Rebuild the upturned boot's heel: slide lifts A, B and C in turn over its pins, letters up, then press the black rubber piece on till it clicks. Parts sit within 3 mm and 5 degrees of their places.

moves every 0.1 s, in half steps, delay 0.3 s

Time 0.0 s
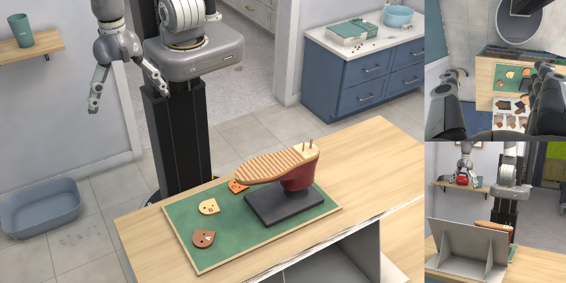C539 R439638472500600500587500550152t500408676i530590678m500590678r470590678e462518554

hold
Ri500503499r500503499
Ri500513494r500513494
Ri500520490r500520490
Ri500528483r500528483
Ri500522485r500522485
Ri500512491r500512491
Ri500506495r500506495
Ri500503497r500503497
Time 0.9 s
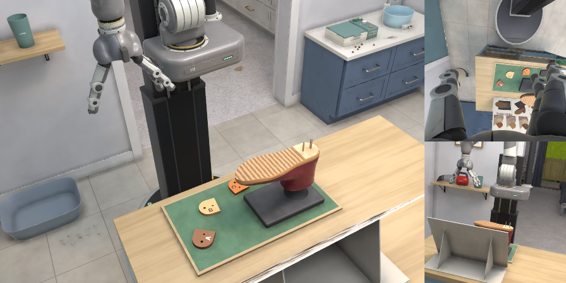C539 R439638472500600500587500550152t500407676i530618663m500590678r470618663e462518554

Rt500501500m500499500
R503506496500506500500t500509500i500502498m500491500r500502498
R508514491500514500500t500512500m500488500
R516524483500522500500t500511500m500489500
R521532476500532500500t500509499m500490499
R526540470500540500500t500508499m500489499
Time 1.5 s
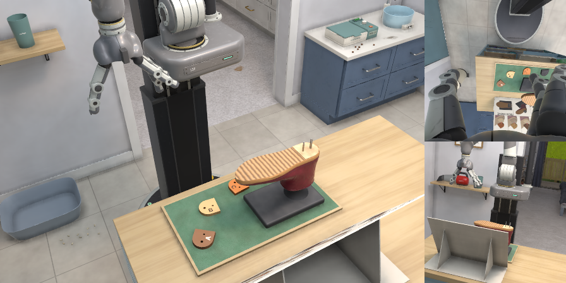C539 R440639472500600500588500547149t500412677i530621660m500584679r470621660e463518553

R529546467500548500500t500507499m500489499
R531550465498552500500t500506500m500488500
R534552464498552500500t500507500m500487500
R534552464498552500500t500508500m500487500
R534552462498552500500t500509500m500488500
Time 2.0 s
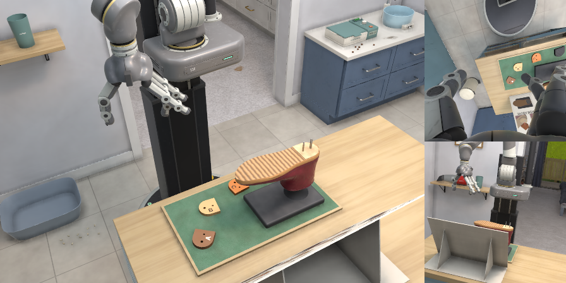C539 R447651463500600501600500507115t500427676i530622660m500565678r470622660e474519534

R534552462498554500500t500509500m500488498
R534552464498554500500t500509500m500495500
R534552464498552500500t500509500m500495498
R534552462498552500500t500510500e550538442
R532552461498552500500t500510500e551542445
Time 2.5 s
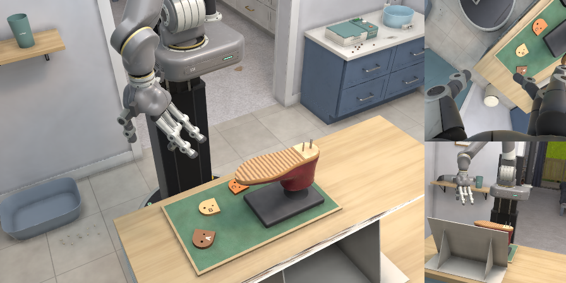C539 R455664454500600501592501461088t500436676i530622660m500548677r470622660e485525518

R534552462498554500500t500510498e549544448
R534552464498554500500t500502500m500494499e546544452
R534552464498552500500t500512499i500499500m500480496r500499500e545548456
R534552462498552500500t500505500i500503497m500496500r500503497e545550458
R534552462498554500500t500502498i500505496m500507501r500505496e544554462
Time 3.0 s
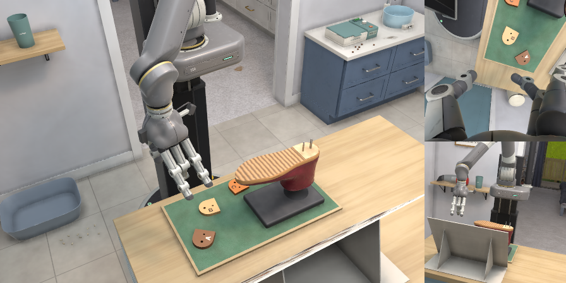C539 R465679444500600501561501421072t500450675i530622660m500544675r470622660e499536502

R534552462498552500500i500505496r500505496e543556466
R534552464498552500500t500498498i500505496r500505496e543558468
R532552463498550500500i500501499e541558469
R530554463496542499500m500501500r500501499e536560472
R527554465496534499500
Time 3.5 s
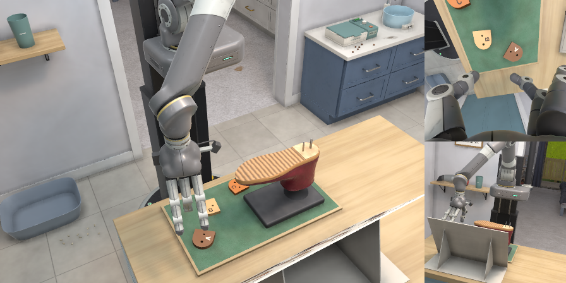C539 R474694434499600501515501401066t500454674i530624658m500543675r470624658e512552490

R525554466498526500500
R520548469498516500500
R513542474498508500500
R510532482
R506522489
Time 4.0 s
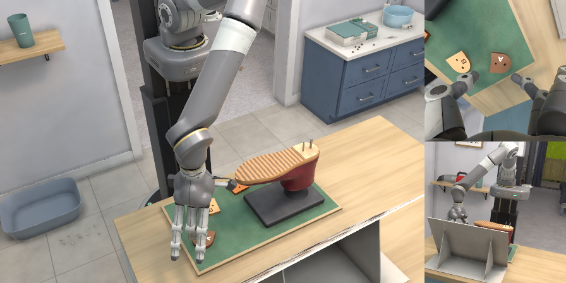C539 R482709424499600501480501402068t500453673i530624657m500545675r470625657e522569482

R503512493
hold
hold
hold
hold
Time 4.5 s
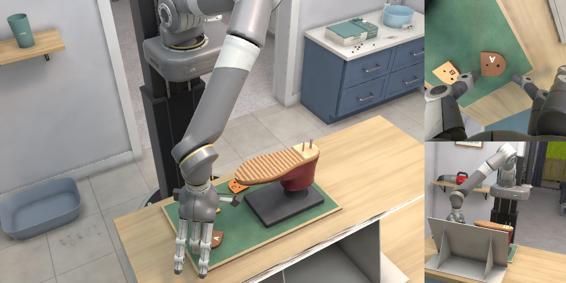C539 R483715420499600500478500402068t500453673i530624657m500545675r470625657e523576478

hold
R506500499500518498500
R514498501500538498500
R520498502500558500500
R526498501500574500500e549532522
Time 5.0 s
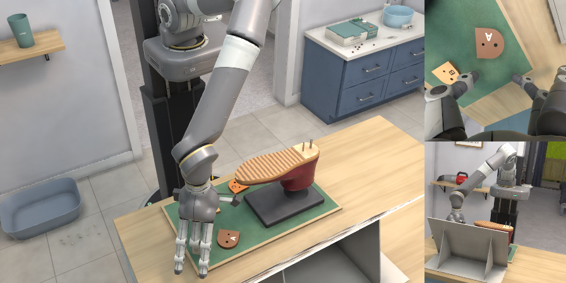C539 R484715420500600500477500403068t500453673i530624657m500545675r470625657e523576478

R531500500500582500500
R533500500500586500500
R532498502500588500500
R532498502500588500500
R531500500500582500500e538536524
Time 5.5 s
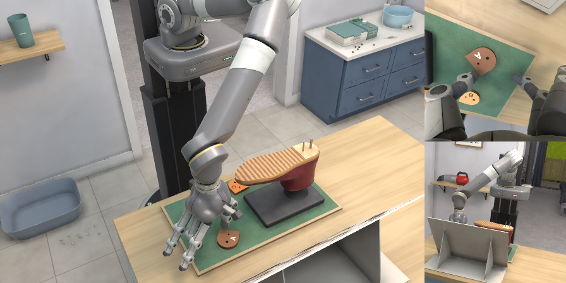C539 R490715421500600500422500437068t500453673i530624657m500545675r470625657e532582483

R526500501500574500500e534534523
R520500502500556500500e525522519
R514500501500538500500e514516511
R506500499500518500500e507508505
hold
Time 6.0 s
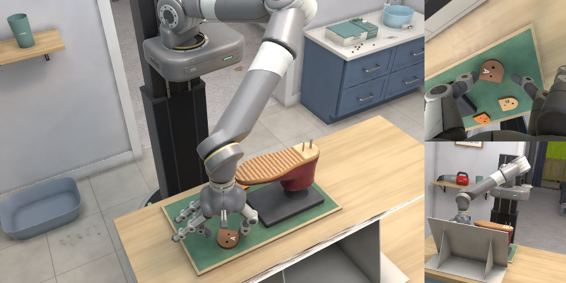C539 R499715421500600500400500509068t500453673i530624657m500545675r470625657e543591490

R500500500500500500500
hold
hold
R498514502t500503496m500496494
R498526502t500505493m500495493
R498526500t500505492m500495492
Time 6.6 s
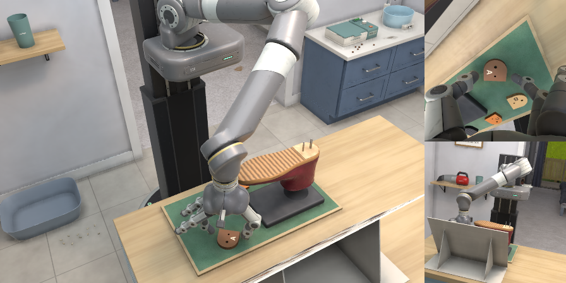C539 R500715421500600500402500521068t500453673i530624657m500545675r470625657e545594492

R500518500t500504493m500496493
R500514500t500503495m500496493
R500512500m500496494
R500508500t500501497m500496496
R500506500t500501496m500496498
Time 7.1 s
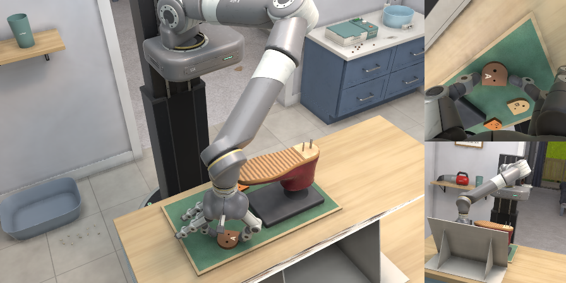C539 R500720421500600500402500521054t500460664i530624657m500537665r470625657e545597490

Rt500500503m500498500r500499501
Rt500501504i500497502m500496499r500497503
R500502500i500496504m500494498r500495504
Rt500504498i500494505
R500496502i500493505r500497503
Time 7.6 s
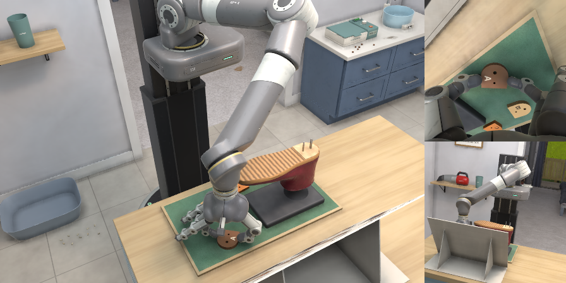C539 R499722421500600500402500521049t500462659i530624657m500533660r470625657e545598490

R500488502i500496503r500494504
R500472500500498500500i500496503
R500454500500496500500
R500428498500490500500t500504498i500496503m500494499r500497502e499452516
R500408500500480500500t500505498i500496503m500493498r500496503e494434521
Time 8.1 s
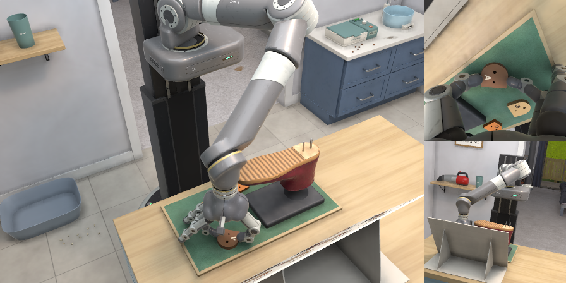C539 R499720421500600500402500521047t500462661i530616664m500532660r470619662e545597490

R500396502500464500500i500495503m500492498r500496503e485420524
R502392502502448500500t500506497i500495503m500490497r500495503e479414524
R509392506502436500500i500495503r500495503e473410532
R520396512502430500500t500507497i500496503m500489496r500495503e472408539
R534404523502422500500t500508497i500495503m500488496r500495503e472410552
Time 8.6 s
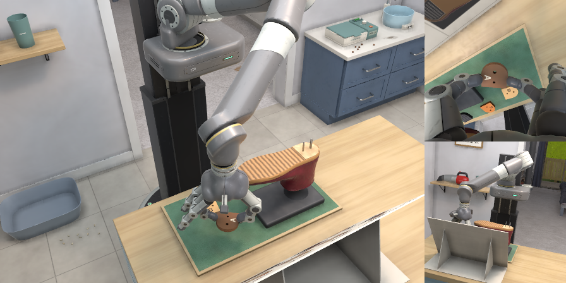C539 R500700421500600499400500505047t500462661i530611667m500533660r470611667e543581495

R548412534502418500500i500495503m500487495r500495503e472414562
R565432545502418500500t500509496m500486495r500495503e477424567
R577452554502418500500i500496502m500485494r500495503e481436568
R585468557502422500500t500510496i500496502r500495502
R588476560502426500500t500511496i500495502m500484494r500496502
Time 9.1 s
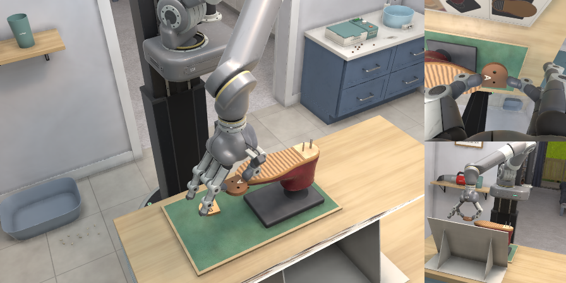C539 R507673426500600499420500440047t500462660i530604672m500532660r470604671e536556508

R588482560502430500500i500495502r500496502
R588486560500432500500
R588492562500436500500
R588494562502438500500i500498501r500498501e496486540
R583500557502442500500
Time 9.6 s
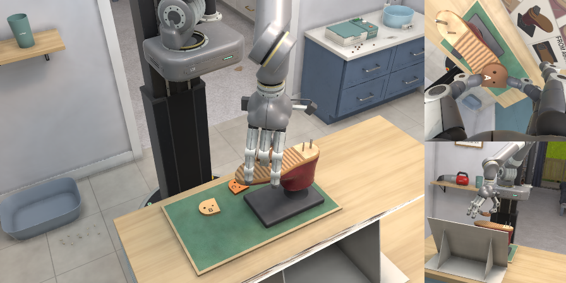C539 R529664442500600500481500402047t500462660i530598675m500532660r470598675e530542526

R574508549500452500500
R549520532500468500500
R525526517502484498500
R509518506502494498500
hold
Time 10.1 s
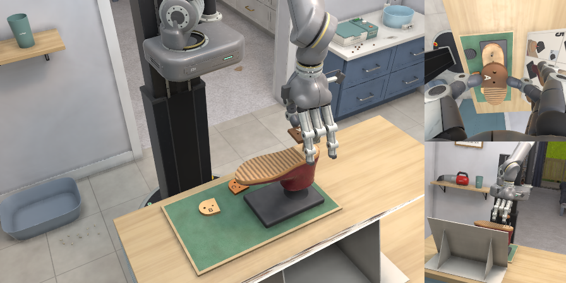C539 R554664459500600499539500408047t500462660i530595676m500532660r470595676e529538536

hold
hold
hold
R500508500
R500514500502500500500
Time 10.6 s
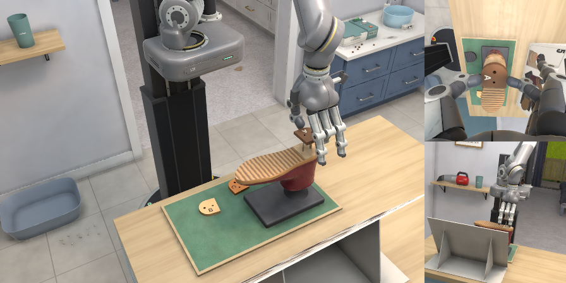C539 R556667460500600500544500410047t500462660i530595676m500532660r470595676e530539535

R500514498
R500510498
R500508500
R498508500
R500510500
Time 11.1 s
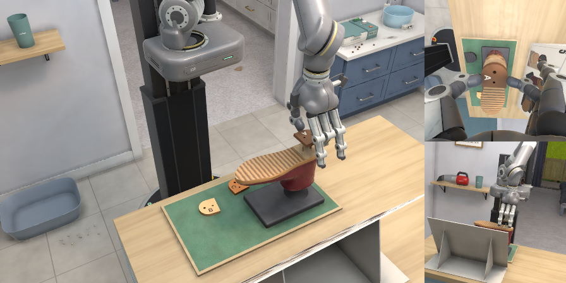C539 R556669460500600501544501410047t500462660i530595676m500532660r470595676e531540534

R500510500
hold
hold
hold
R500508500
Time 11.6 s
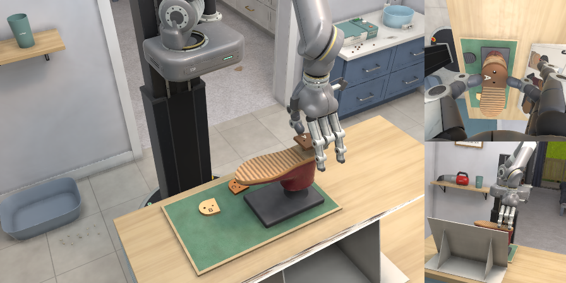C539 R556672460500600501544501410047t500462661i530595676m500532660r470595676e532541533

R500516500
R500520500
R498520500
R498520500
R500518500
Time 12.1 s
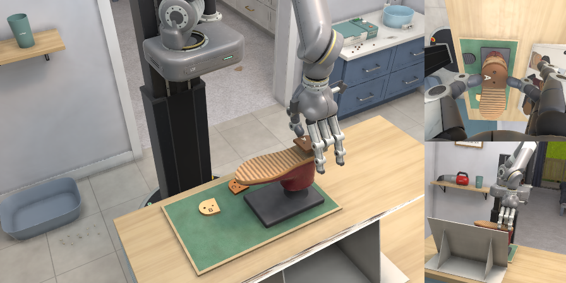C539 R556674460500600501544501410047t500462661i530595676m500532660r470595676e533542532

R500510500
hold
hold
R500500500t500505498m500491497
R500496500t500500501m500499500
